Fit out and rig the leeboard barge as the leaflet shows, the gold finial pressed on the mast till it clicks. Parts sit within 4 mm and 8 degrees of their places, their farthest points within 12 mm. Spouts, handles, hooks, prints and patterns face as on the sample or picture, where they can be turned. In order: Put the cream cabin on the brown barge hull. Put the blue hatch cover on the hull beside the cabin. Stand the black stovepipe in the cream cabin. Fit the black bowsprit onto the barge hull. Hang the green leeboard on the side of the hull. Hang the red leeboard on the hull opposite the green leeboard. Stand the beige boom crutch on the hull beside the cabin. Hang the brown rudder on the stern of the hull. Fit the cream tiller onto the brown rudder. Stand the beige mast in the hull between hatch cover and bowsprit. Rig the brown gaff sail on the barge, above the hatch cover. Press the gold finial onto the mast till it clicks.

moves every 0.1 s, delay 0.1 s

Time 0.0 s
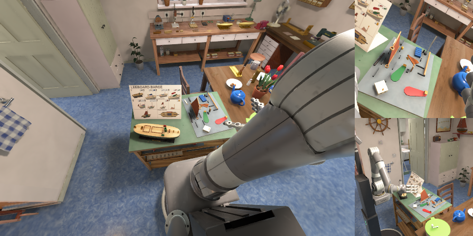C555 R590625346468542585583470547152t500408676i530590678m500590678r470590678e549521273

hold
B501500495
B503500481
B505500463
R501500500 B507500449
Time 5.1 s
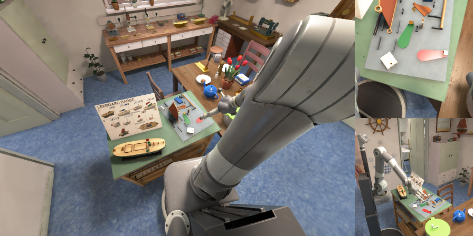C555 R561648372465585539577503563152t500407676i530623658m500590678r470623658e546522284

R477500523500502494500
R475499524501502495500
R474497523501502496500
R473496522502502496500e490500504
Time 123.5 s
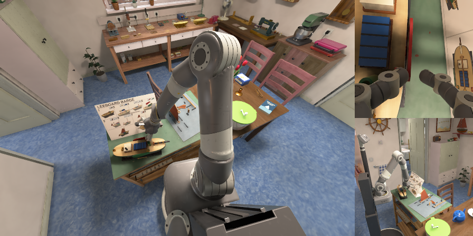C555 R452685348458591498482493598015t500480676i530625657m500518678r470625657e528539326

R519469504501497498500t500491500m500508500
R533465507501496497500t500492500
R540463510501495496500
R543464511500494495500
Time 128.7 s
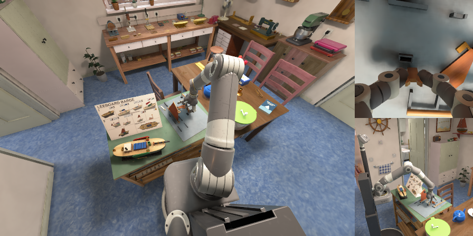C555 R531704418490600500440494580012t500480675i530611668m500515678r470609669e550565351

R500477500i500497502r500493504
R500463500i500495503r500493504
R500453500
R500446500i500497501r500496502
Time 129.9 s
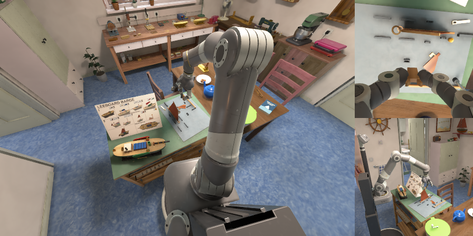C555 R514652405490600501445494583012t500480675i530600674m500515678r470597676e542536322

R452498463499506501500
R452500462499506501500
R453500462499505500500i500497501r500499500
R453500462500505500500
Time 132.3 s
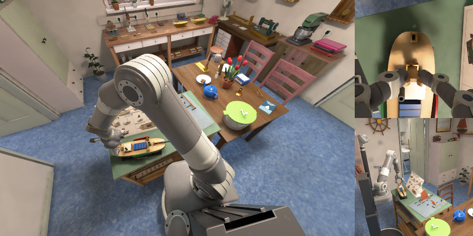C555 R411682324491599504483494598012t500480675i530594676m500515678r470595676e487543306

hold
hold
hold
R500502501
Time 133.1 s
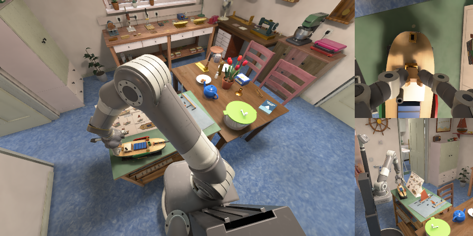C555 R411683325491599505483494598012t500480675i530594676m500515678r470595676e486544307

hold
hold
R501501500
hold
hold
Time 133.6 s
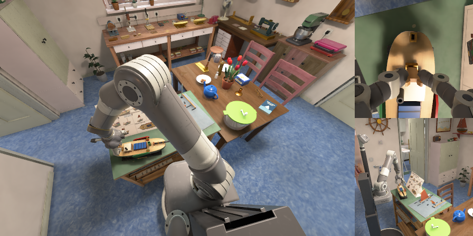C555 R412683324491599505483494598012t500480675i530594676m500515678r470595676e486544307

R500501500
R500502499
hold
R500501500
R500502500
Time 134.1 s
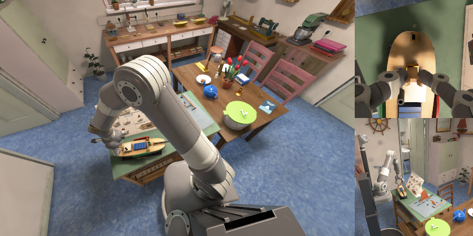C555 R412684324491599505483494598012t500480675i530594676m500515678r470595676e486544307

R500503500
R500504500
R501504500
R501504500
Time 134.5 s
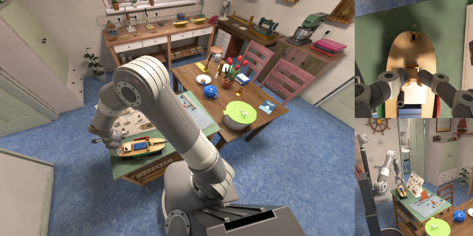C555 R411685324491599505483494598012t500480675i530594676m500515678r470595676e485545307

R500505500
R500505500
hold
hold
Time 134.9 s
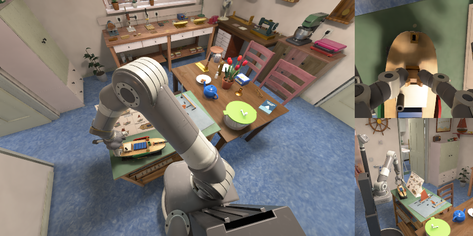C555 R411687324491599505483494598011t500480675i530594676m500515677r470595676e484546308

Rt500508497m500488495
Rt500503499m500496499
Rt500499500m500501500
Rt500498500m500502500
Rt500496500m500503500
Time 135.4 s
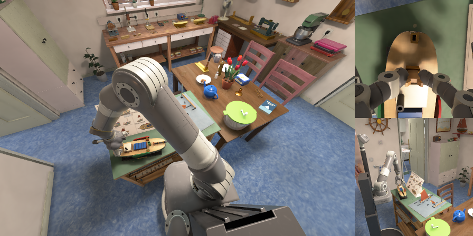C555 R412687324490599505483494598014t500480675i530594676m500517678r470595676e484546308

Rt500496500m500503500
Rt500496500m500503500
R500500500t500498500i500511494m500504500r500511494
Ri500520489m500504500r500517491
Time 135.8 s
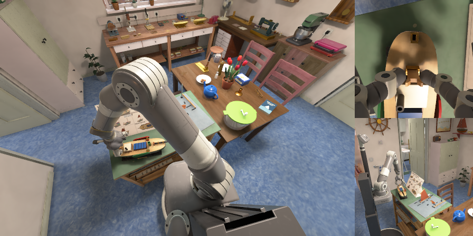C555 R412687324491599505483494598021t500476675i530594676m500520678r470595676e484546308

Rr500517491
Rt500499501i500515491r500516490
Ri500512491r500514489
Ri500510492r500511491
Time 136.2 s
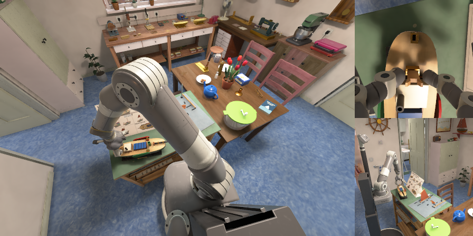C555 R412687324491599505483494598025t500475675i530615665m500523678r470615665e484546308

Ri500507494
Ri500504496r500504497
hold
hold
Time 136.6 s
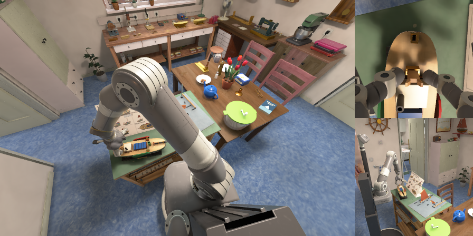C555 R412687324491599505483494598026t500474676i530623658m500523678r470625657e484546308

R500490500
R500480500i500501500
R501476500
R501479500
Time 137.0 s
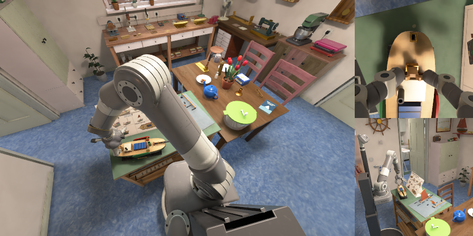C555 R411682324490599505483494598026t500474676i530625656m500523678r470625657e486544307

R500488500
hold
R500500500
hold
Rm500501500
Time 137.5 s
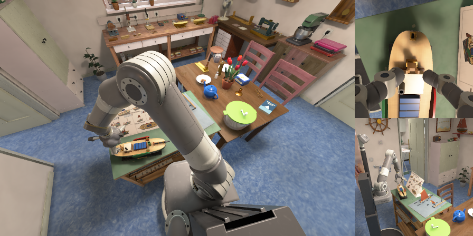C555 R412677324491599505483494598026t500474676i530625657m500523678r470625657e489541305

Rt500491503m500510503
Rt500469507m500531506
Rt500447504m500553503
Rt500442498m500555498
Rt500459494m500541494
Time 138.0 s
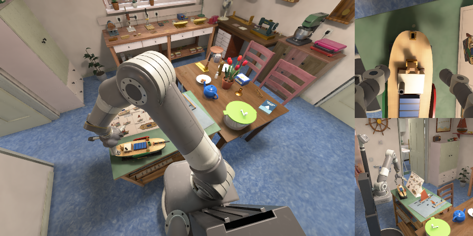C555 R412677324491599505483494598096t500442683i530625657m500560684r470625657e489541306

Rt500478494m500521495
Rt500487495
hold
R501498501t500500498m500496499
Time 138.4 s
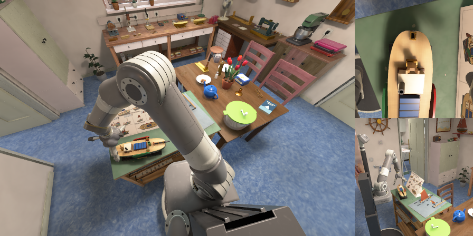C555 R412677324491599505483494598152t500410677i530625657m500590678r470625657e489541306

R503490504t500511500m500488500
R506480507500501500500
R511467513500502500500t500511500m500489500
R515456517t500508499m500490499
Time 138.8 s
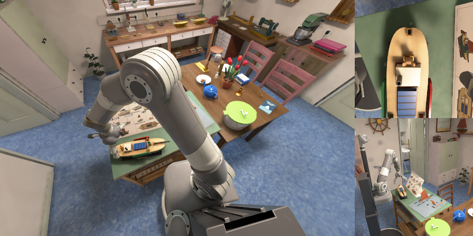C555 R414671327491599505484494598138t500418677i530625657m500579679r470625657e492539305

R517450520499502499500t500507499m500490499
R518449520499503499500t500506499m500489499
R517449520t500506500m500488500
R517449520500502499500t500507500m500487500
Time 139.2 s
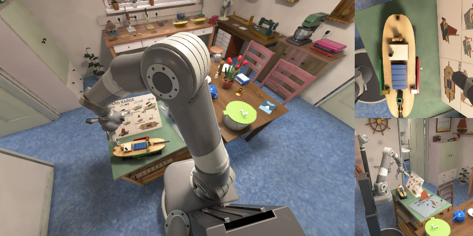C555 R421649335491599505487494599117t500426676i530625657m500566678r470625657e505531300

R517448521500503498500t500508500m500487500
R518449521499503498500t500509500m500487500
R520451523499502499500t500509500m500488497
R522454526499503499500t500509500m500488491
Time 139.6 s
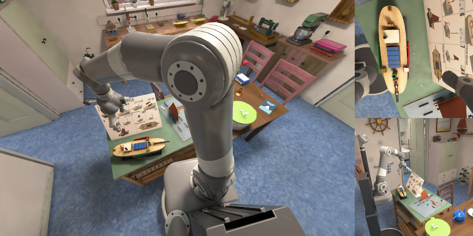C555 R429627344492600505491495599094t500434676i530625657m500551678r470625657e514526294

R527461532499504498500t500509500m500487486
R530469537499504498500t500510500m500488485
R534478541499504499500t500510500m500489490
R536485543499505499500t500510498m500490495
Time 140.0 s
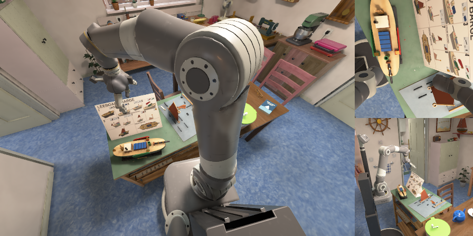C555 R441610359493600504496496600067t500444676i530625657m500534663r470625657e520525293

R537492544499505498500t500511492m500491499
R537498544500505498500t500512487m500488500
R537500545500505499500t500512484m500490500
R538500544500505499500t500512488m500495500
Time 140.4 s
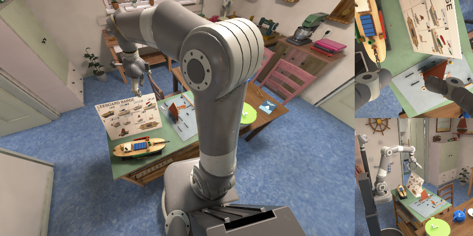C555 R458607378495600503504497600042t500458668i530625657m500523660r470625657e522526298

R538500545500505498500t500509493m500497500
R537500544499505498500t500507498e505510526
R537500544499505499500t500506500
R538500545500505499500t500505501m500499500
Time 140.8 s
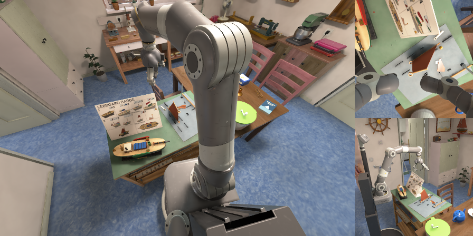C555 R475607398497600502511498599026t500469657i530625657m500518660r470625657e523530308

R538500544500505499500t500507500
R537501543500505499500t500506500
R537507543500505499500t500506500
R535515541500505499500t500505500
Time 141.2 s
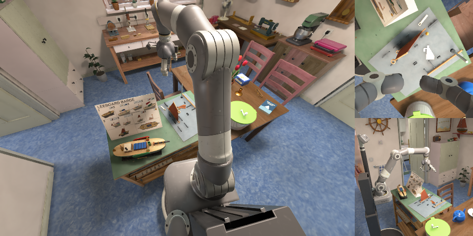C555 R491608418499600501519499598019t500475658i530625657m500518660r470625657e525536322

R529528535500504499500t500500499m500498499
R523541528500503499500t500503498i500498502m500493497r500498502
R516550519t500501499i500499500m500498499r500499500
R509555512501501500500t500504499i500497502m500495498r500498502
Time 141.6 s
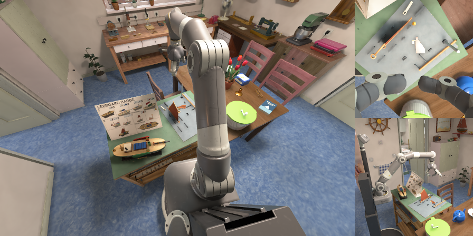C555 R504622432500600500524500597013t500478657i530624657m500514659r470624658e526546335

R504557505501501500500t500502501i500501498m500504502r500502498
R501558501t500501501i500505496r500505496
R499558500i500508493r500504497
R499558500i500505496
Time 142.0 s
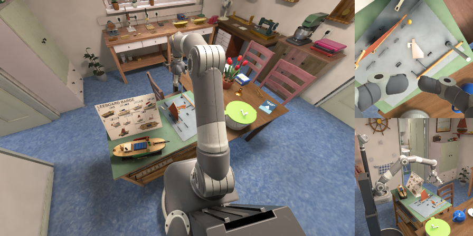C555 R506647435500600500525500597013t500480658i530620661m500516660r470624658e527552341

R499558499i500503497
R499557499
R499558499e502521516
R499558499
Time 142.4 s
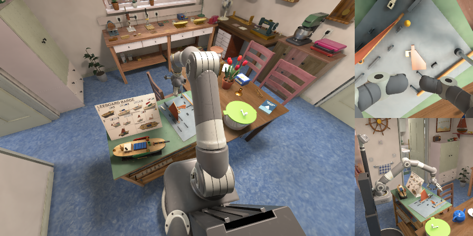C555 R506673435500600500525500597014t500480658i530624657m500517660r470624658e527560347

R500556500
R499552500
R499541499
R500528499
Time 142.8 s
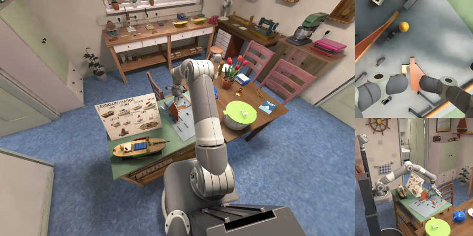C555 R506697434500600500525500597014t500480658i530625657m500517660r470624658e527571355

R500513500
R500503500
hold
hold
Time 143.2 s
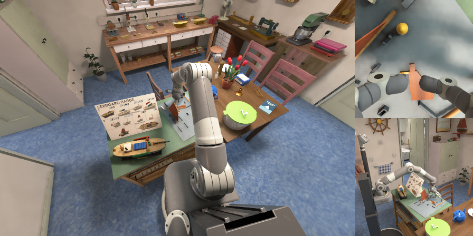C555 R505702434500600500525500597014t500480658i530625657m500517660r470624658e526575357

R500507500
R500514499
R500518499499500500500
R501518500
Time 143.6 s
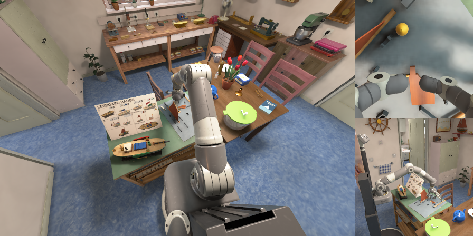C555 R505707434500600500525500597014t500480658i530625657m500517660r470624658e526577358

R501518500
R500515500
R500508500
R500502500
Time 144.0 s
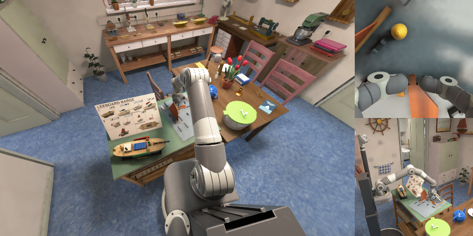C555 R506714434500600499525501597014t500480658i530625657m500517660r470624658e525582360

hold
Rt500505500m500496500
Rm500495500
Rt500505500m500495500
Rt500504500m500495500
